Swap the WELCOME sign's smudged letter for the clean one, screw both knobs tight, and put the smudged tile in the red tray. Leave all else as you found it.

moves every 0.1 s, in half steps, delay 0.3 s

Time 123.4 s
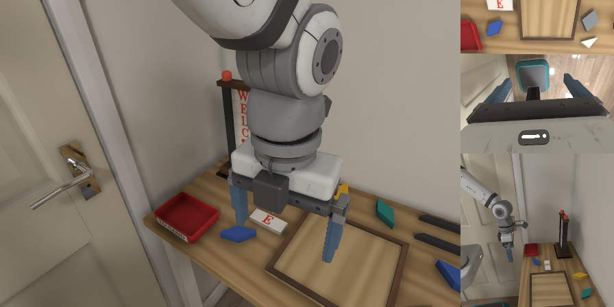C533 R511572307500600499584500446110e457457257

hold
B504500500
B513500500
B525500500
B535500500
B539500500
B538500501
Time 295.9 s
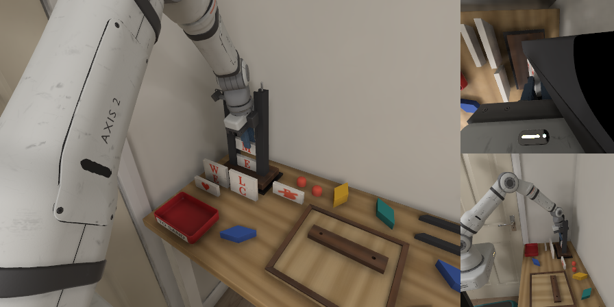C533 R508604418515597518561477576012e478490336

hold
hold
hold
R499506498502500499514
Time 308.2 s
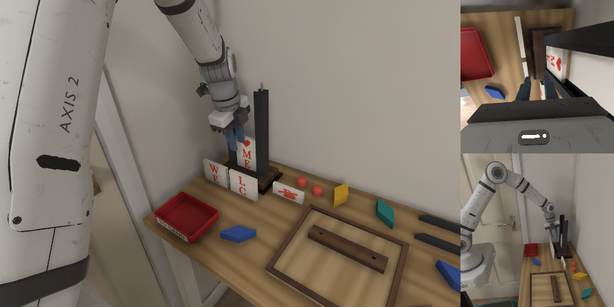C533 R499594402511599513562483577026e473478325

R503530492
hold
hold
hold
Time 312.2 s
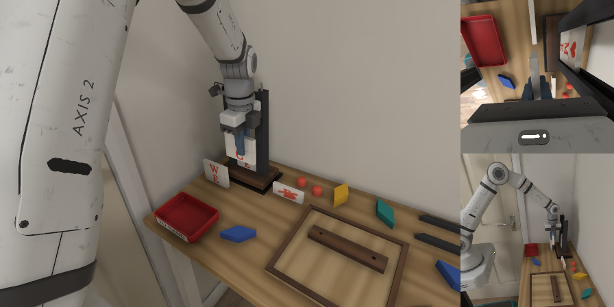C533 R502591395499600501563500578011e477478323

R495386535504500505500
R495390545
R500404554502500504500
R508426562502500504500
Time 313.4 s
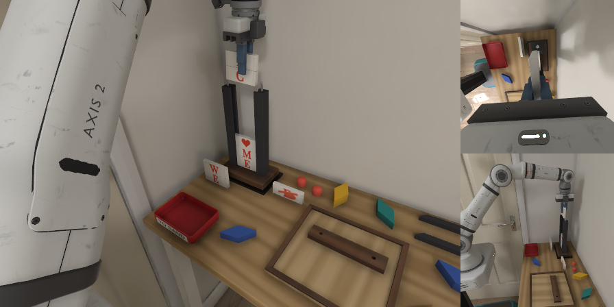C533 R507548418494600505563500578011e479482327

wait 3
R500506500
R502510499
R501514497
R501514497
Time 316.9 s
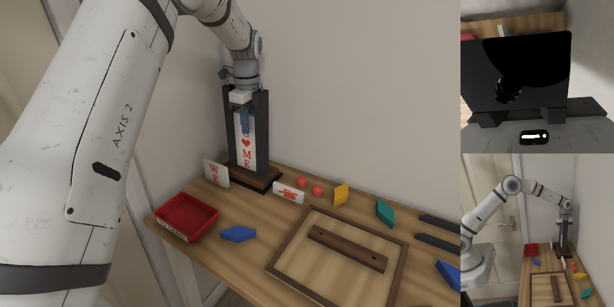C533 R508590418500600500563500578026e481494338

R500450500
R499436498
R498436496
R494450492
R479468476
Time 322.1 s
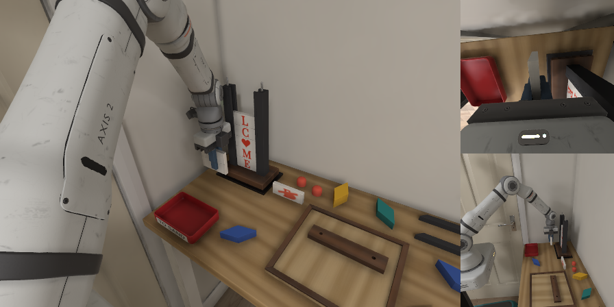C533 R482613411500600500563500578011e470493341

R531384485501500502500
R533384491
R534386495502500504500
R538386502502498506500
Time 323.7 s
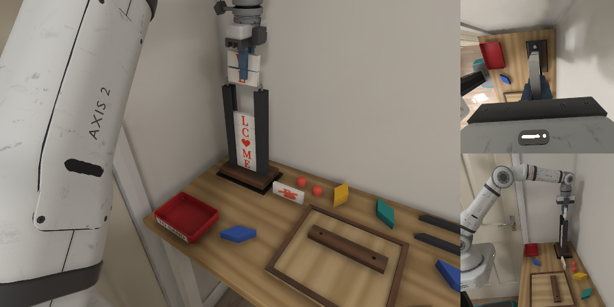C533 R507551418493600505563500578011e480483328

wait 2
R501504502501500502500
R499510503502500504500
R499516503
R500516500
R503512497
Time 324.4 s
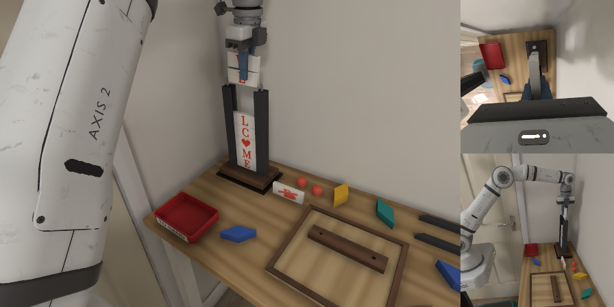C533 R507552419493600505563500578011e480483328

R504508494
R505508496498500496500
R502510499495500493500
R498516501492500490500
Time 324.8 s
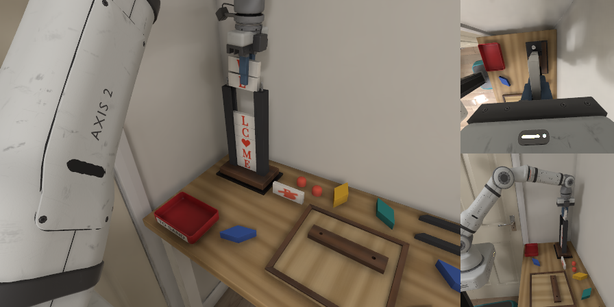C533 R508555418492600506563501578011e481484329

R498518501492500490500
R498520501
R498528501
R500546500
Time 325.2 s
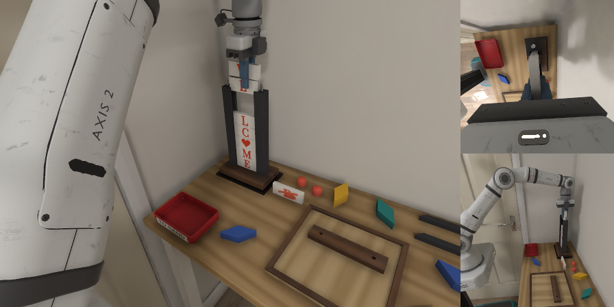C533 R508557418496600503563501578011e480485330

R500560500
R500556500
R500542500
R500528500
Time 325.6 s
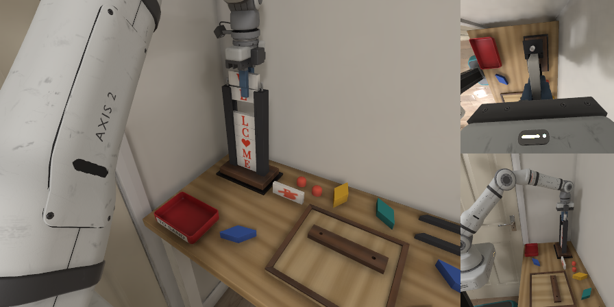C533 R508564418498600501563500578011e480486332

R500522500
hold
hold
R500506500500500500515
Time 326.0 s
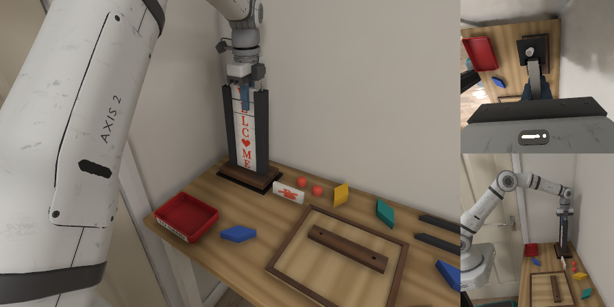C533 R508573418498600501563500578011e480488333

hold
hold
hold
hold
hold
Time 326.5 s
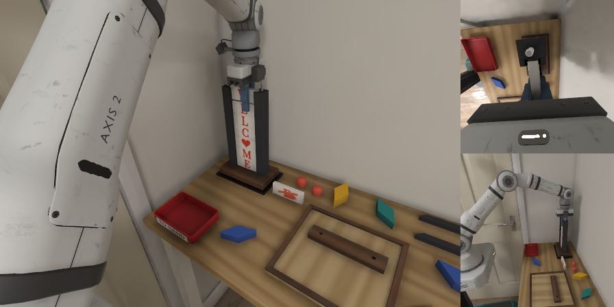C533 R508574418498600501563500578011e480488333

R500496500
R500486500
R500470500
R500444500
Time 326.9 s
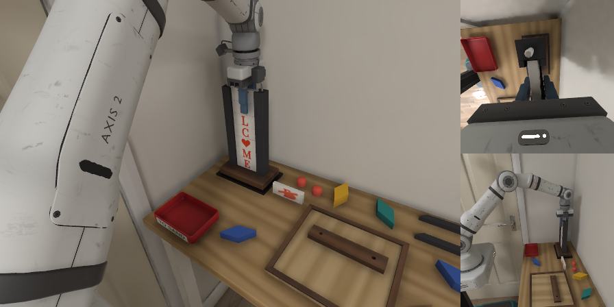C533 R508575418498600501563500578026e480488333

R499424498
R499418498
R505426496500500500528
R524452486
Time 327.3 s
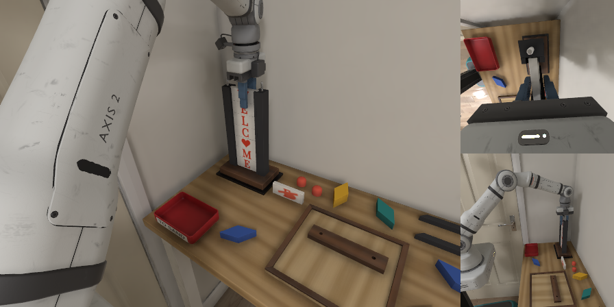C533 R508571418498600501563500578026e480487332

R548478470
R564504450
R566524440497500499500
R564542429
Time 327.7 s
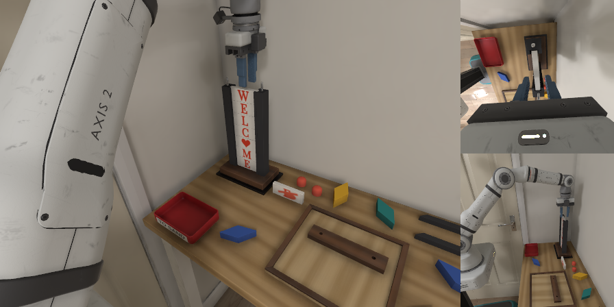C533 R508555418498600501563500578032e480484330

R558554420
R553560413
R549560413
R545564415499500498500
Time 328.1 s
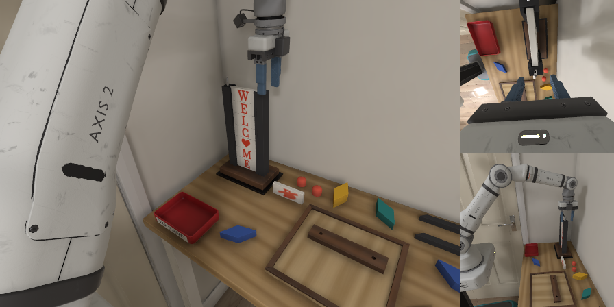C533 R521557408499600500563501578054e485481324

R543564415
R542564413
R542564413
R541566414499500498500
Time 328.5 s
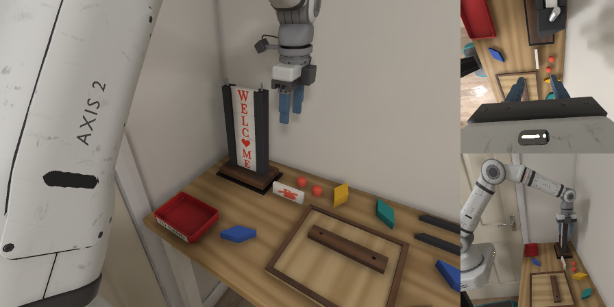C533 R533571389499600500563501578054e489477316

R539568415
R538568413
R538568413
R536568414
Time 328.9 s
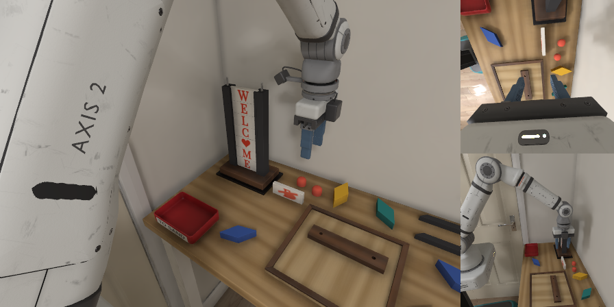C533 R542585372499600500562500578054e493475310

R534570419497500499500
R529574430
R523574445499500498500
R513558469
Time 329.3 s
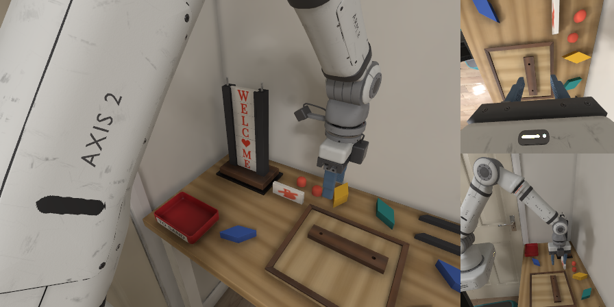C533 R549599354499600500562500578054e501477306

R505538485
R501518497
hold
hold
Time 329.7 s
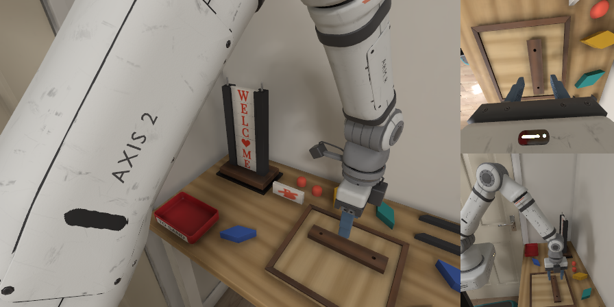C533 R554613343500600500562500578054e509482305

hold
R500500500
hold
hold
R500512500
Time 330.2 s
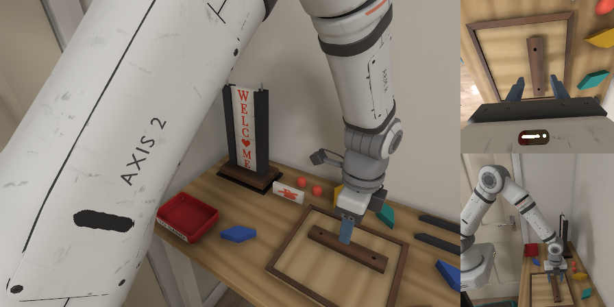C533 R554615342500600500562500578054e510483306

R500528500
R500548500
R502558499
R500554500
R500540500
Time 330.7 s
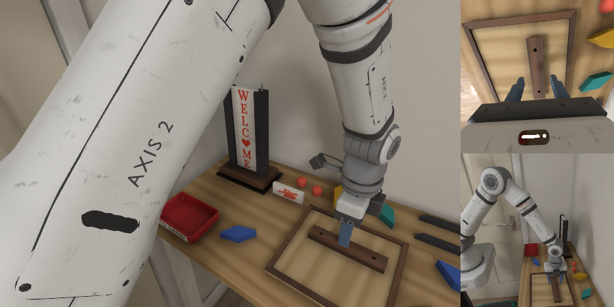C533 R554618342500600500562500578054e511485307

R500520500
hold
hold
R500498500500500500460
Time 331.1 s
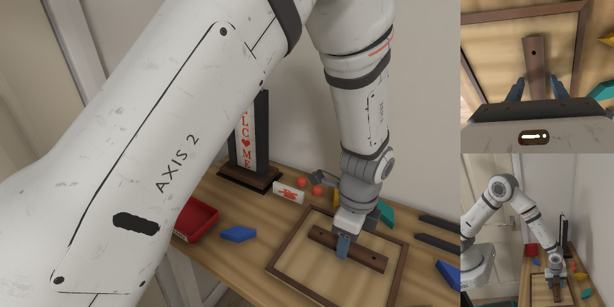C533 R555628342500600500562500578054e516491311

R500498500500500500460
R500500500500500500460
R499500498500500500460
R500500500500500500464
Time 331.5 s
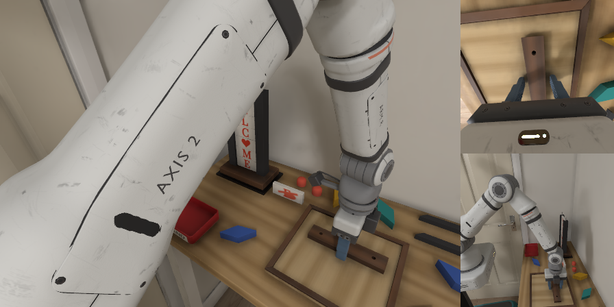C533 R555629342500600500562500578048e516492311

hold
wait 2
R500488500
R498472501
R498446501
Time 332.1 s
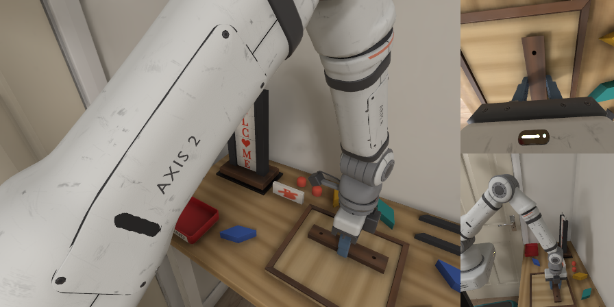C533 R555629342500600500562500578035e516492311

R493426505
R482410520
R468406537
R458408550
